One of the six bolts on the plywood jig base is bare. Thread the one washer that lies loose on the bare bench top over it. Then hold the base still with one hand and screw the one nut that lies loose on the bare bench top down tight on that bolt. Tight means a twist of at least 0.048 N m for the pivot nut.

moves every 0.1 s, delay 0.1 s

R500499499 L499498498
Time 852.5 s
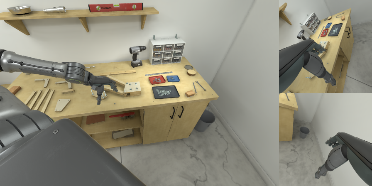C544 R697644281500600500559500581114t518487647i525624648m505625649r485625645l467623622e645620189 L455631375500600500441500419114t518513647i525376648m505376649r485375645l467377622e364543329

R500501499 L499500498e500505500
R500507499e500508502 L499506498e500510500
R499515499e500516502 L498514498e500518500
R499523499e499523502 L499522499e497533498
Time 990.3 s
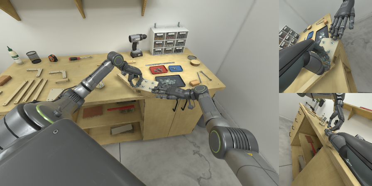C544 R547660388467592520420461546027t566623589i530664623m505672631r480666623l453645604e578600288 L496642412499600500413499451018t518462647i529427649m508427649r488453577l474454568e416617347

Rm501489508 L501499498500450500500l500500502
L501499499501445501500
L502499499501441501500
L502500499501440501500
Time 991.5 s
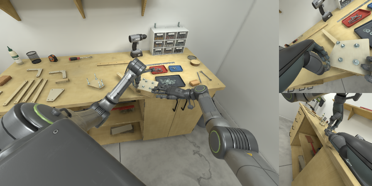C544 R547660388467592520420461546027t566623589i530664623m505672631r480666623l453645604e577600288 L496642412501600501531500405018t518462647i529427649m508427649r488452579l474454571e448634341

Rm500489508 Lt500499500i500502500m500503500
Lt500497500i500504500m500505500
Rm501490508 Li500504500m500505500
Lt500497501i500504500m500505500
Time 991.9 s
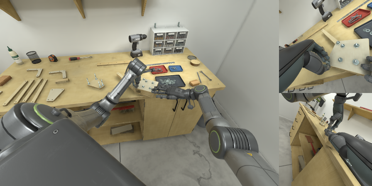C544 R547660388467592520420461546027t566623589i530664623m505672631r480666623l453645604e577600288 L496642412500600500531500405013t518460647i529429649m508430649r488452579l474454571e448634341

Lt500497500i500504500m500505500
Lt500496500i500505500m500501500
Lt499495500i499505500m500500499
Rm500489508 Li499500500
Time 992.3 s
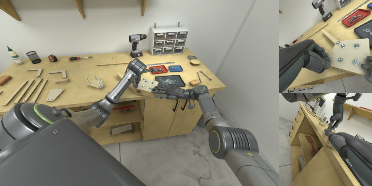C544 R547660388467592520420461546027t566623589i530664623m505672631r480666623l453645604e577600288 L496642412500600500531500405006t518457648i529434649m508433650r488452579l474454571e448634341

Lt500498499i499502499m500504499
L500500499t501494497i499504498m499507498r500500497l501499497
Lt501493497i499506498r500500496
Rm500490508 L500499499500501500500t501492497i499506498m499506497l501499497
Rm500491507 L501499498500505500500t501491497m500505498r500500497l501500497
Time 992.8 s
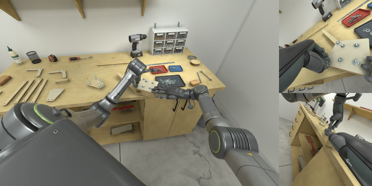C544 R547660388467592520420461546027t566623589i530664623m505672631r480666623l453645604e577600288 L496643412500600500531500405003t518456647i528435649m507435649r488452576l475453569e448634341

L500499498500514500500r500500497l500500497
L500499498500526500500r500500497l500500497
Rm499492507 L499499499500538500500m500506498r500499497l500499497
L499499499500547500500t500490497m500506497r500499497l500499497
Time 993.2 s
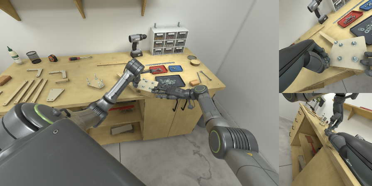C544 R547660388467592520420461546027t566623589i530664623m505672631r480666623l453645604e577600288 L496643412500600500511500401001t519455647i528436649m507435649r489452572l475452565e439633341

L499499499500552500500t500489496i498505498r500499497
Rm500490508 L500498499500553499500t500489497m500505498r499499497l500499498
L499498499500552499500l500499498
Rm501490508 L500498499499550498500i499506498r499499498
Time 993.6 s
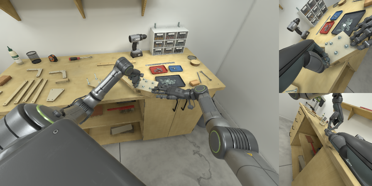C544 R547660388467592520420461546027t566623589i530664623m504673631r480666623l453645604e578600289 L496643412498600500459499409000t519454647i528436649m507437648r488451569l474451562e425627343

L500499499499548498500
Rm502490508 L500499499500547498500r500498499
L500499499500545499500
L500499499500545499500
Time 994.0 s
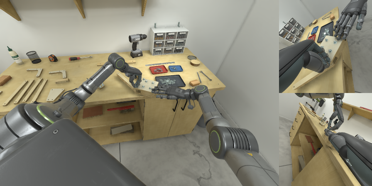C544 R547660388467592520420461546027t566623589i530664623m505672631r480666623l453645604e578600288 L496643412499600500415499447000t519454647i528436649m508437649r488450567l474450561e416618347

Rm500490507 L500498500500545499500
L500499500500547499500
Rm499490507 L501499499500548500500
Rm499489508 L501499499500551500500
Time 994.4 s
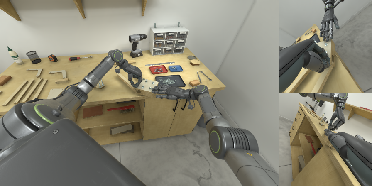C544 R547660388467592520420461546027t566623589i530664623m505672631r480666623l453645604e578600288 L496643413500600500400500499000t520454647i528436649m508437648r488449567l474450560e421613353

Rm499490508 L501499499500551500500
Rm499491507 L501498499499545500500
Rm499492507 L501498499499535501500
L501498499500521501500
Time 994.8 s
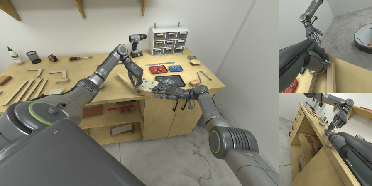C544 R547660388467592520420461546027t566623589i530664623m505672631r480666623l453645604e577600288 L496643413501600500416501555000t520454647i528436649m508438648r488449567l474450560e437608361

hold
Rm499490508
Rm499489508
L500499498
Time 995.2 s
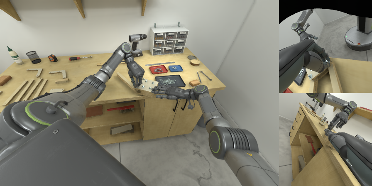C544 R547660388467592520420461546027t566623589i530664623m505673631r480666623l453645604e577600288 L496643413501600500428501569000t520454648i528436649m508438648r488449567l474450560e443606363

Rm500489508 Lm499503498
Lt499495498i499503499m500501499
L500498499500499500500t500501500i500499500m501500500
Rm500490508 L500498499500497500500m501499500
L500498499500494500500i500499500m500499500
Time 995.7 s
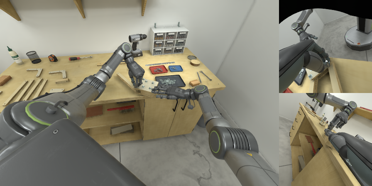C544 R547660388467592520420461546027t566623589i530664623m505672631r480666623l453645604e578600288 L496643413500600500428500569001t520455648i528435649m508437648r488449567l474450560e443606363

L499497498500487500500t500501500i500499500
L499497498500478500500i500499500m500498500
L499497498501468500500t500505500i500494500m500494500r500501501l500500501
Rm500489508 L499498498501459500500t499506500i500493500m500490500r500503504l500502504
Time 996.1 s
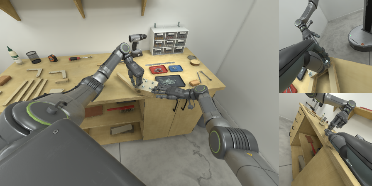C544 R547660388467592520420461546027t566623589i530664623m505672631r480666623l453645604e577600288 L496642413500600500419500558005t520457648i529433649m508435649r488449567l474450560e438607362

L500498498500453499500t499504500i499493499m500491500r500502508
L500499497500452499500t499501500i500498500m500496500r500500506l501502506
L501499497500452499500t499500500r500500503l501500504
Rm500491507 L501499497501453499500m500501500r500500502l501500504
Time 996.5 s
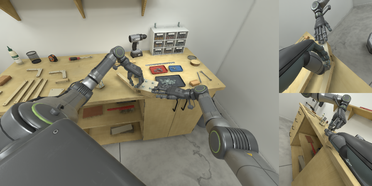C544 R547660388467592520420461546027t566623589i530664623m505672631r480666623l453645604e578600288 L496642413499600500401499511019t519462648i528426649m508425649r488451574l474453565e424612355

L501498498501454499500r500500502
Rm500492507 L501498498501455499500r500500502l500500502
L501499498501455499500r500500502l500500502
Rm501492507 L501499498501455499500
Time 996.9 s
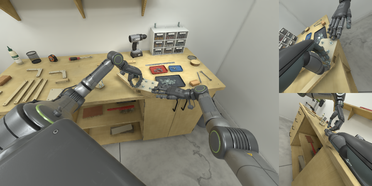C544 R547660388467592520420461546027t566623589i530664623m505672631r480666623l453645604e578600288 L496642412499600499410499456018t518462648i529427649m508426649r488451576l474453569e416616348

Rm501490508 L501499498501452500500r500501502l501501501
L501499498501448500500
L502499499501443500500
L502499499500440500500
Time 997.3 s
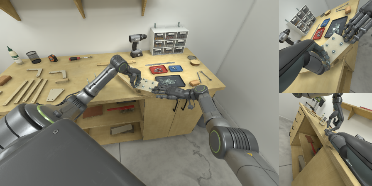C544 R547660388467592520420461546027t566623589i530664623m505673631r480666623l453645604e578600288 L496642412500600500448500415018t518462648i529427649m508426649r488452578l475454571e420624344

L502500498500443501500
L502500498500451501500
L502501497500463502500
L501501497500479502500
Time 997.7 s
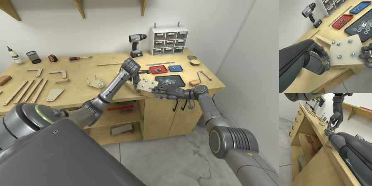C544 R547660388467592520420461546027t566623589i530664623m505673631r480666623l453645604e577600288 L496642413502600500513500401018t518462648i529427649m508426649r488452578l475454571e440633341

Rm499490508
hold
hold
Rm499490508
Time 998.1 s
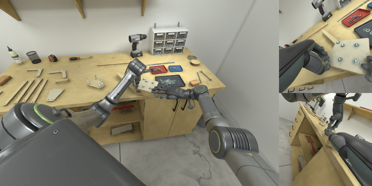C544 R547660388467592520420461546027t566623589i530664623m505672631r480666623l453645604e577600288 L496643412500600500531500405018t518462648i529427649m508426649r488452578l475454571e448635340

hold
hold
Rm500491507 Lt500498500i500503500m500502500
L501499499t500496500i500505500m500504500
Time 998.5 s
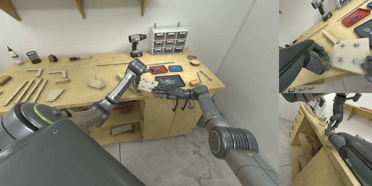C544 R547660388467592520420461546027t566623589i530664623m505672631r480666623l453645604e577600288 L496643412500600500531500405018t518462648i529427649m508426649r488452578l475454571e448635340

Rm501491507 Li500505500
Lt500496500i499506500m500504500
Lt500496500i499505500m500504500
Rm501491507 Li500506500m500504500
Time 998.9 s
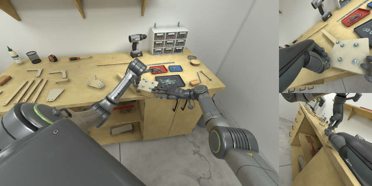C544 R547660388467592520420461546027t566623589i530664623m505673631r480666623l453645604e577600288 L496643412500600500530500405007t518457648i528433650m508431649r488452578l475454571e448635340

L500498499t499496500i500501499m499500500
Lt500497499i499503499m500501499
Rm500491507 Lt501492497i499504498m500504498r500500497l500499498
Lt501488495i498507497m500507497l501500497
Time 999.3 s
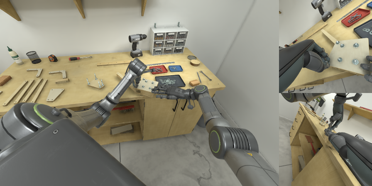C544 R547660388467592520420461546027t566623589i530664623m505673631r480666623l453645604e577600288 L497643412500600500530500405004t518456648i528435649m508432649r488452578l475454571e448635341

Rm499490507 Lr500500496l501500497
Rm499490508 L500499499500501500500t501488496i499505498r500500497l501499497
Rm499489508 L499498499500505500500r500500497l501500497
Rm499489508 L499498499500514500500i499504499r500500497l500500497
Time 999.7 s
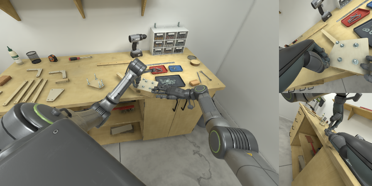C544 R547660388467592520420461546027t566623589i530664623m505672631r480666623l453645604e577600288 L497643412500600500530500404001t519454647i528438648m508433649r488452574l475453567e448635340

L499499499500525500500r500499497l500500497
L499499499500538500500r500499497l500499497
Rm500490508 L499499500500547499500t500488496r500499497l500499497
Rm501491507 L498499500500552499500
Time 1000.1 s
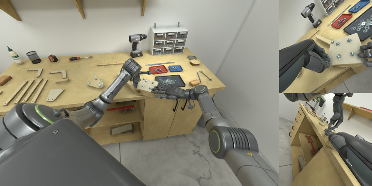C544 R547660388467592520420461546027t566623589i530664623m504672631r480666623l453645604e577600289 L496643412499600500498500400001t519454647i528437649m508435648r489451570l475452563e439633341

Rm502492507 L499498499500553499500t499488496r499499498l500499498
Rm502492507 L499499499500552499500
Rm502492507 L499498499500551499500
Rm502490508 L499498499499549498500m500503499r500498499l500499500
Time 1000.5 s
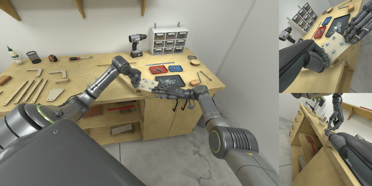C544 R547660388467592520420462546027t566623589i530664623m505673631r480666623l453645604e578600289 L496643412498600500439499420000t519454647i528437649m507435648r488451568l474451561e421625344

Rm501489508 L500498500499547498500
L500498500500545498500
Rm499489508 L500499500500545499500
Rm499489508 L500499500500546499500
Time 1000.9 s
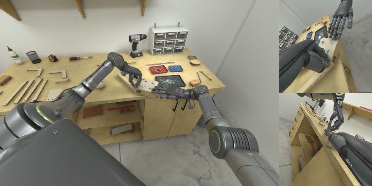C544 R547660388467592520420461546027t566623589i530664623m506672631r480666623l453645604e578600288 L496643412499600500406499465000t519454647i528437649m508435648r488449567l474450561e416617348

Rm499489508 L501499500500547499500
Rm499490508 L501499500499549499500
L501499500499551500500
Rm499491507 L502499499499551500500
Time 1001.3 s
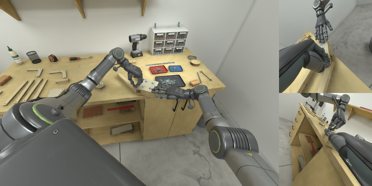C544 R547660388467592520420461546027t566623589i530664623m505672631r480666623l453645604e578600289 L496643413500600500402500521000t519453647i528436649m508434648r488449567l474450561e424612355

Rm500490508 L502498499500545500500t499490497i499507498
L502498498500536500500
Rm501489508 L502498498500522500500
hold
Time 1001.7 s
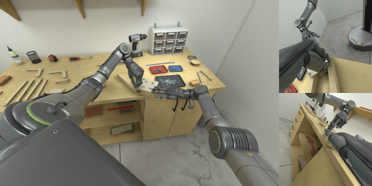C544 R547660388467592520420461546027t566623589i530664623m505672631r480666623l453645604e577600288 L496643413501600500424500565000t519454647i529437649m508434648r488449567l474450561e439607362

L501499498
Rm500490508 L501499498500501501500
Rm499490508
Rm499491507 Lt499493498i499502499m500502499
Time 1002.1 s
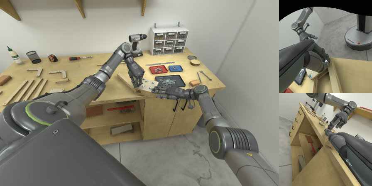C544 R547660388467592520420461546027t566623589i530664623m505672631r480666623l453645604e578600288 L496643413500600500428500569000t518454647i529438649m508435648r488449567l474450561e443606363

Lt499492497i498503499
Rm499490508 Lt500496498i499501499m500501499
L501498498500499500500t500499500i500501500m500501500
Rm499490508 L501498499500497500500t501500500i501500500m500499500
L500497499500494500500t500501500
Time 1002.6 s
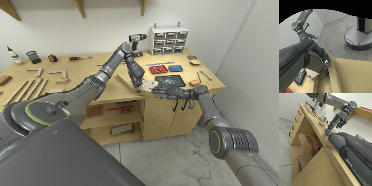C544 R547660388467592520420461546027t566623589i530664623m505672631r480666623l453645604e578600288 L496643413500600500428500569003t518456648i529437649m508435648r488449567l474450561e443606363

Rm499489508 L500498498500487500500i500499500m500498500
L500497498500478500500t500501500i500498500m500498500
L500498498500467500500t500504499i500494499m500495500r500501501l500500501
L500498498500459499500t500506500i500489500m500495501r500501502l501503503
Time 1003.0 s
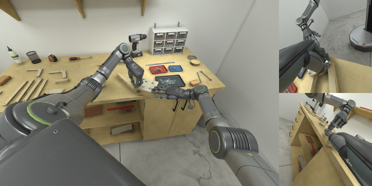C544 R547660388467592520420461546027t566623589i530664623m505672631r480666623l453645604e577600288 L496642413499600500416500555006t518457648i529435649m508432648r488449567l474450561e439608362

Rm500490508 L499498498500454499500i499490499r500502507l501502506
L500498497501452499500t500502500i499496500r500501505l500501504
Rm501491507 L500499498501452499500i499501500m500499500l500500503
L501499497501453499500r500500502l500500502
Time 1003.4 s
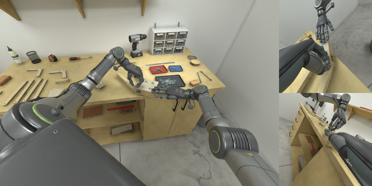C544 R547660388467592520420461546027t566623589i530664623m505672631r480666623l453645604e578600288 L496642413499600500400499503018t518462648i528425649m508428649r488451573l474453566e424612355

L500499498501455499500t500500501r500500502
Rm501491508 L500499498501455499500r500500502l501500502
L501499498501455499500r500500502l501500502
Rm501490508 L501499498500454499500r500500502
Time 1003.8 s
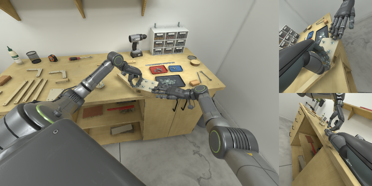C544 R547660388467592520420461546027t566623589i530664623m505673631r480666623l453645604e578600288 L496642412499600500413499450018t518462648i528427649m508427649r488451575l474453568e416617348

L502498498500452500500r500500502l500500502
Rm500491507 L501499498500448500500r500501502
L502499498501443500500l500501501
L502500499501441501500r500501501
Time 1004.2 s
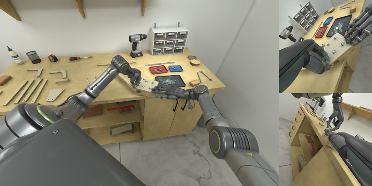C544 R547660388467592520420461546027t566623589i530664623m505672631r480666623l453645604e578600288 L496642412501600499455500410017t518462648i528427649m508427649r488452578l474453571e421624344

L502500498500443501500
Rm499492506 L502500498500451501500
L501501497500463502500
L501501497500479502500
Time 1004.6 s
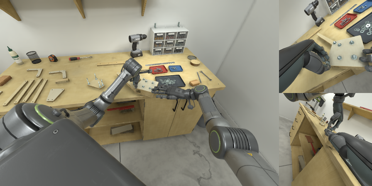C544 R547660388467592520420461546027t566623589i530664623m505673631r480666623l453645604e577600288 L496642413502600500518500402017t518462648i528427649m508427649r488452578l474454571e440633341

Rm499490508
Rm499489508 L500500498499497501500
Rm500489509
hold
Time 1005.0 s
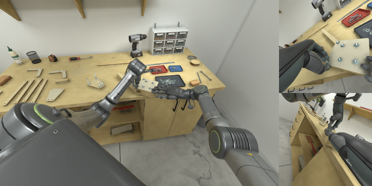C544 R547660388467592520420462546027t566623589i530664623m505672631r480666623l453645604e577600289 L496643412500600500531500405017t518462648i528427649m508427649r488452578l474454571e448635340

Rm500489508 Lt500498500m500501500
Rm500490508 Lt500494500i500503500m500505500
Li500504500
Rm501489508 Lt500494500i500504500m500505500
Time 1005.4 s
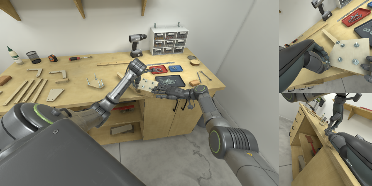C544 R547660388467592520420461546027t566623589i530664623m505672631r480666623l453645604e577600288 L496643412500600500531500405012t518459648i528428649m508430649r488452578l474454571e448634341

Rm501490508 Lt500494500i500504500
Rm501489508 Lt499494499i500504500m500500499
L501499499t499499499i500505500m500500499
Rm500489508 Lt500494498i500501499m500504499
